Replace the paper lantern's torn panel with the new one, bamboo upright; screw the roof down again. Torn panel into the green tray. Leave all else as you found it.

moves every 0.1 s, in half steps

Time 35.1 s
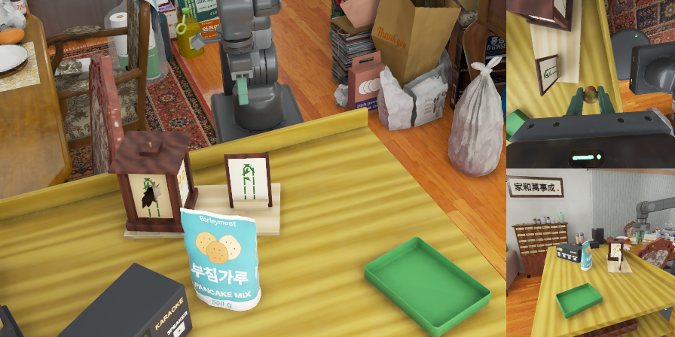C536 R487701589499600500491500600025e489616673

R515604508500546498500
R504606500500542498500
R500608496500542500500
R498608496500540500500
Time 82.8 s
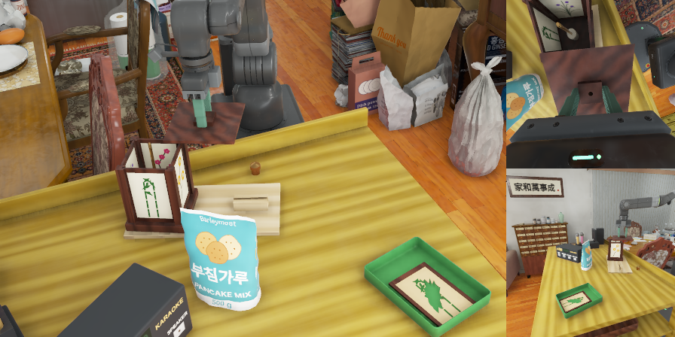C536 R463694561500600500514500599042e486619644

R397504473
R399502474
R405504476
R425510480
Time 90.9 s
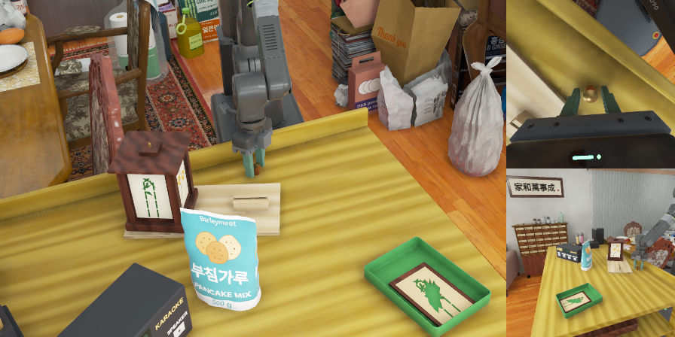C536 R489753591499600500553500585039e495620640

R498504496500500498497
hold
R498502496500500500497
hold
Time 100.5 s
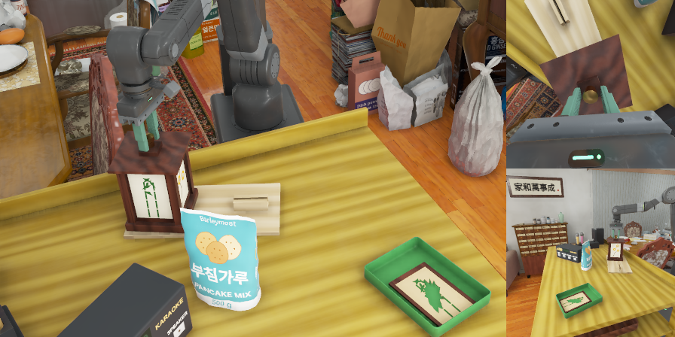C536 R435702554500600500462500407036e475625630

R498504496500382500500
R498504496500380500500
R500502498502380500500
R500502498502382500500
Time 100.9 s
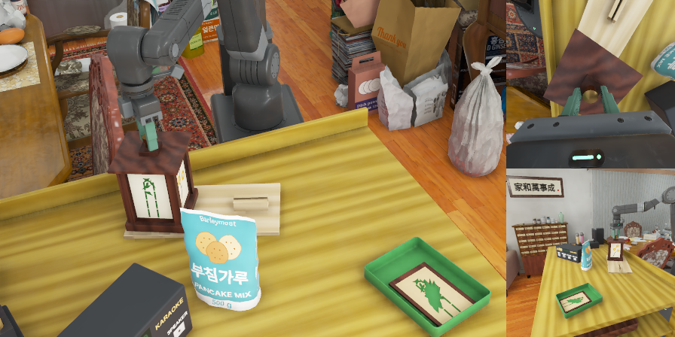C536 R435702554500600500558500419036e475625630

R498502496500382500500
R498502496500382498500
R498502496500382498500
R498504496500382500500
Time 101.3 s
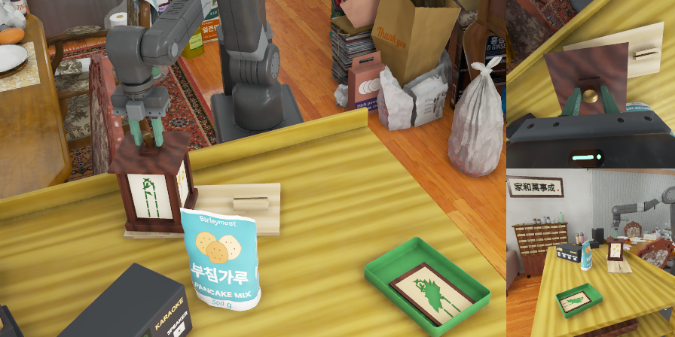C536 R435702554500600500600500494036e475625630

R498504496500382500500
R498502496500382500500
R498502496500382500500
R498502498500380500500
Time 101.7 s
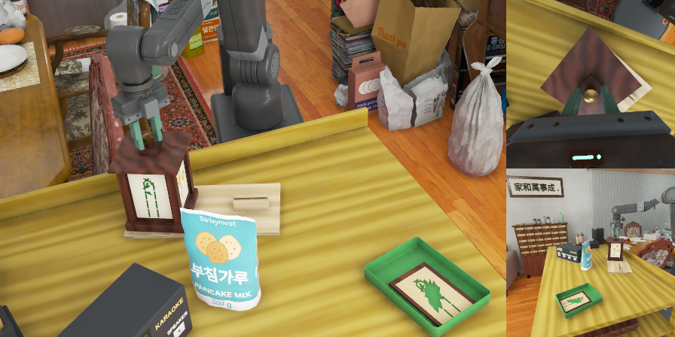C536 R435702554500600500568500574036e475625630

R498504496500380500500
R498504496500382500500
R498502496500382500500
R500502498500382500500
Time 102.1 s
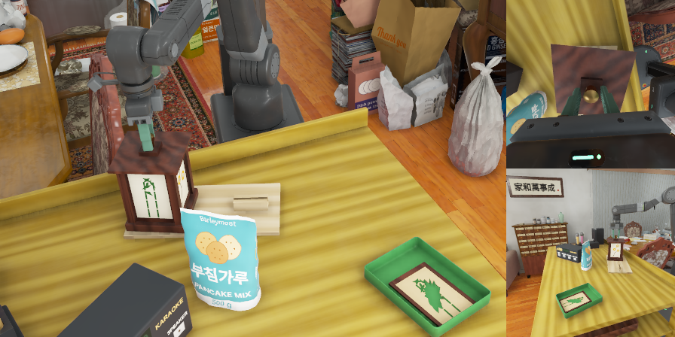C536 R435702554500600500485500599036e475625630

R498502498500382500500
R498502496500382500500
R498502496500408500484
R498504496500456500500
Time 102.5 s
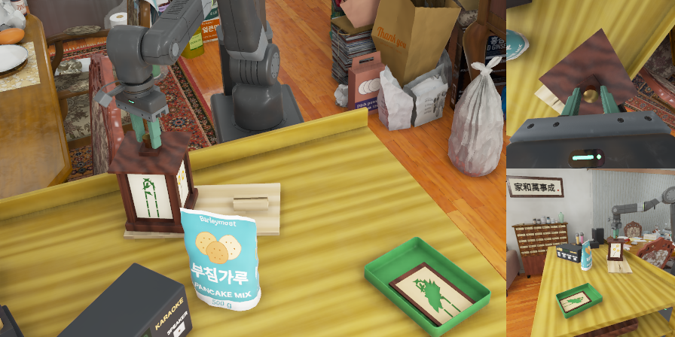C536 R435702554500600500418500557036e475625630

hold
hold
hold
hold
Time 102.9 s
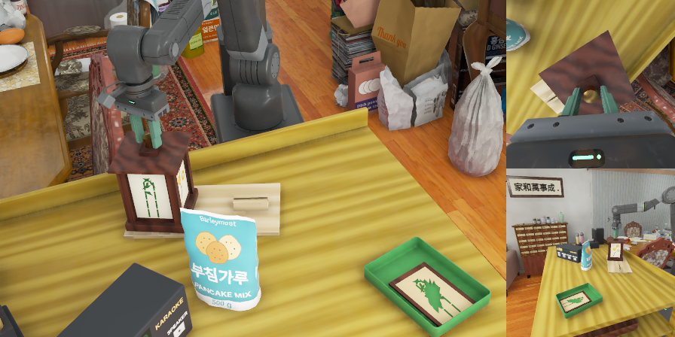C536 R435702554500600500415500553036e475625630

hold
hold
hold
hold
R500504496500526500494
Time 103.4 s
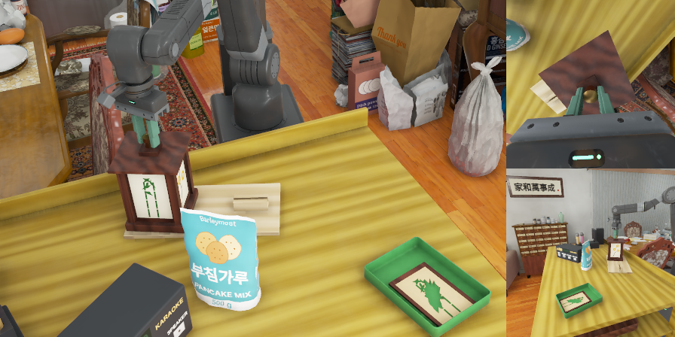C536 R435702554500600500417500555025e475625630

R500506496500572500500
R500508496500606500500
R500508496500618500500
R500508496500620500500
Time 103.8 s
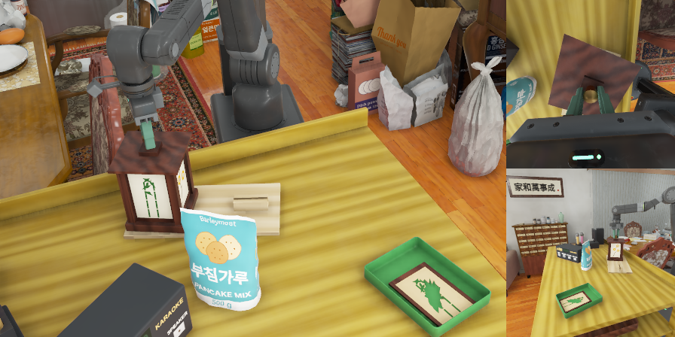C536 R435702554500600500479500598025e475625630

R500508496500620500500
R500508496500618500500
R500508496500618500500
R500508496500620500500
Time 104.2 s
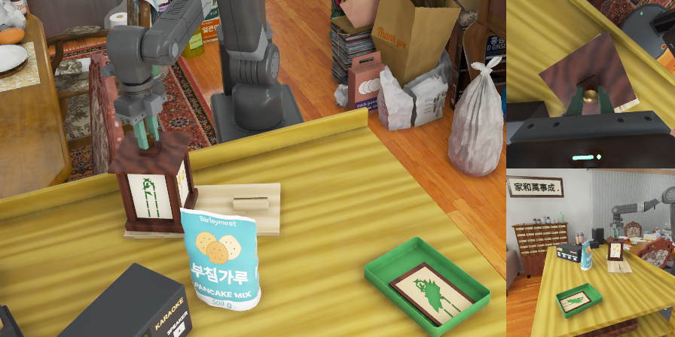C536 R435702554500600500563500578025e475625630

R500508496500620500500
R500508496500620500500
R500508496500620500500
R497508494500620500500
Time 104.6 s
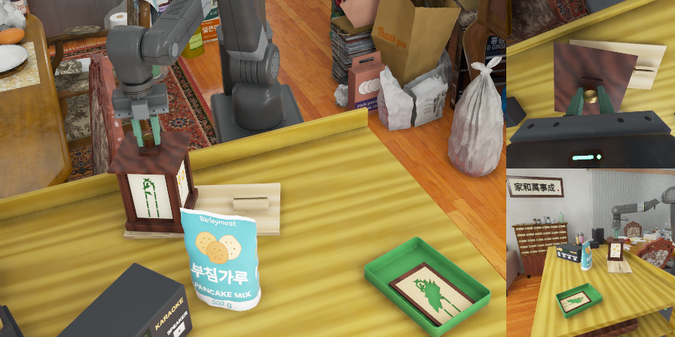C536 R435702554500600500600500500025e475625630

R497508494500618500500
R498508496500618500500
R498508496500620500500
R498508496500620500500
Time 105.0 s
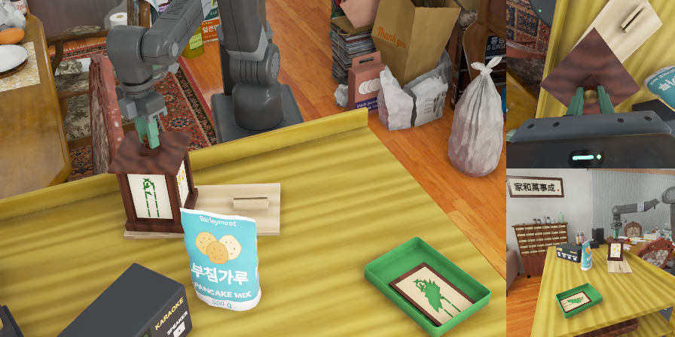C536 R435702554500600500563500422025e475625630

R498508496500620500500
R498508496502620500500
R498508496502620500500
R498508496502620500500
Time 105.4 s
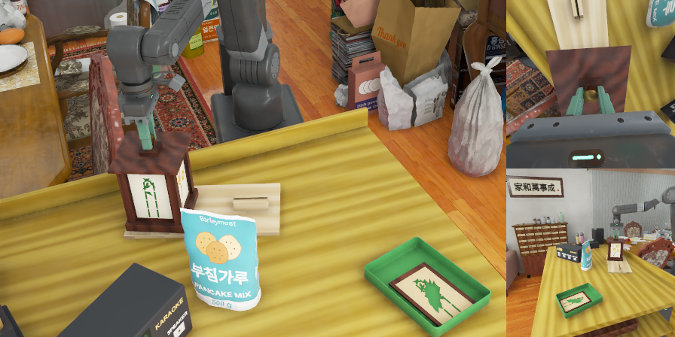C536 R435702554500600500478500402025e475625630

R498508496502620500500
R498508496502618500500
R498508496502618500500
R498508498502620500500
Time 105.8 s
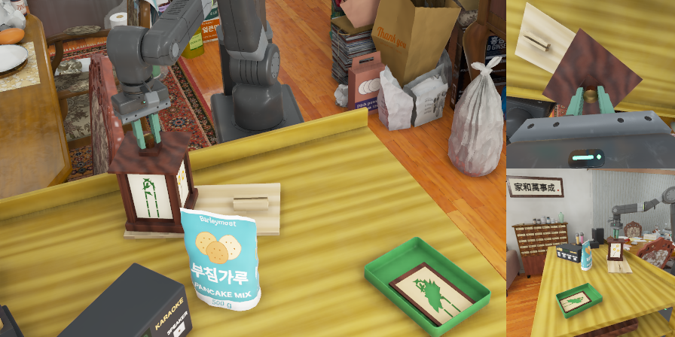C536 R435702554500600500411500455025e475625630

R498508498502620500500
R498508498502592500500
R498508498502546500500
hold
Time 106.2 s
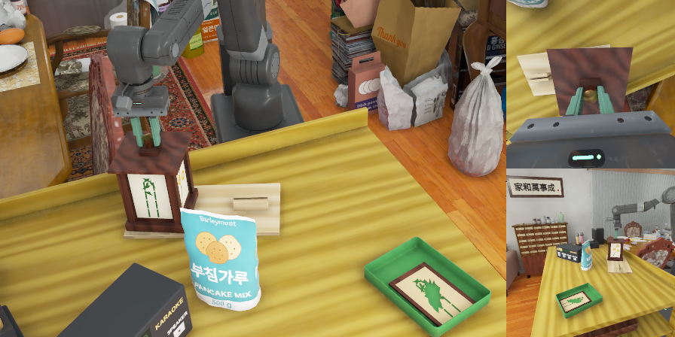C536 R435702554500600500400500507025e475625630

hold
R498508498502500500511
hold
hold
hold
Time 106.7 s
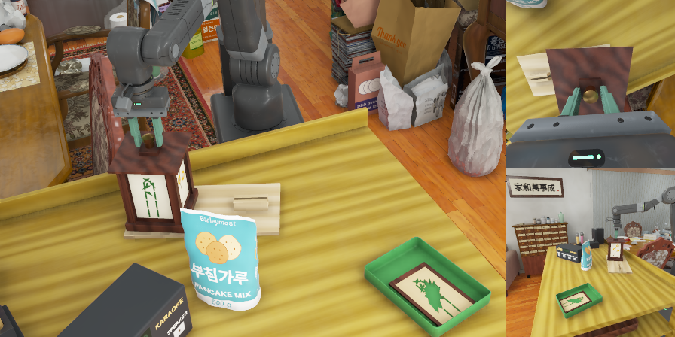C536 R435703554500600500400500507036e475625630

R498504496500492500500
R500502496500450500500
R500502496500406498500
R498502498500386498500
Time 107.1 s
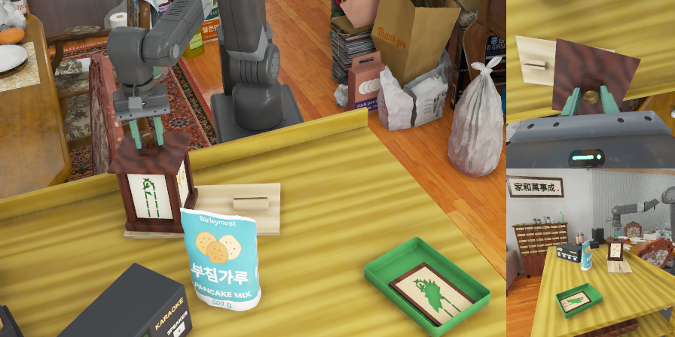C536 R435703554500600500404500471036e475625630

R496502498500382500500
R498502496500380500500
R500504496500380500500
R498504496500382500500
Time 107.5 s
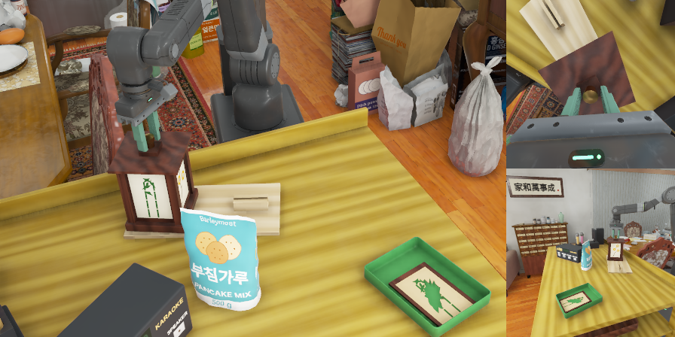C536 R435703554500600500462500407036e475625630

R498502496500382500500
R498502496502382500500
R498502498502382500500
R498504496500382500500
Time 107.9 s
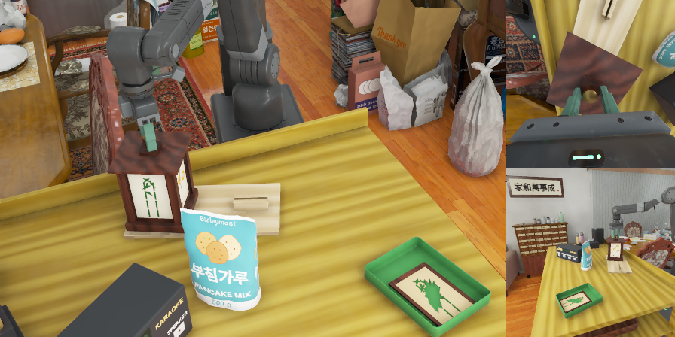C536 R435702554500600500548500412036e475625630

R498504496500380498500
R498502496500380500500
R498502496500382500500
R500502498500382500500
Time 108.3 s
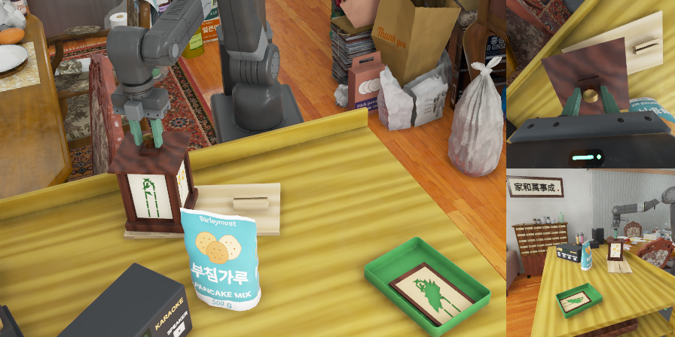C536 R435702554500600500598500482036e475625630

R498504498500382500500
R498502496500382500500
R498502496502382500500
R500504496502380500500
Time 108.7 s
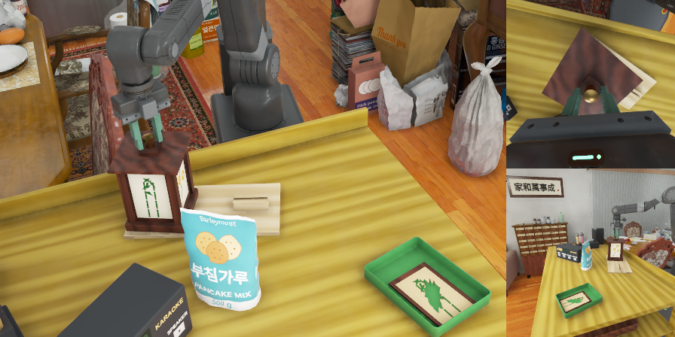C536 R435702554500600500576500565036e475625630

R498504496500380500500
R498502496500382500500
R498502498500382500500
R498502496500382498500
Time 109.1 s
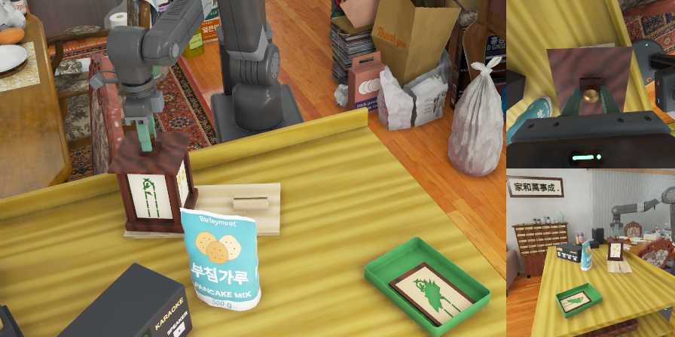C536 R435702554500600500496500600036e475625630

R498502496500382498500
R498504496500382500500
R500504498500388500484
R498502498500430500500
